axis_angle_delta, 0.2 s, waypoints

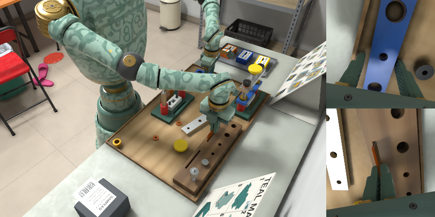R 610 -69 66, 1 0 -100, 100 0 1, 3. L 407 245 22, 0 0 -100, 11 -99 0, 51. Base. Camera 870 -676 822, -45 54 -71, 79 61 -4

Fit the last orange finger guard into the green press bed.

right position: -0.1 0.0 0.9; rotation: -0.03 -0.78 0.62 0.1; gripper: 0.0
base: 0.0 0.0 0.0
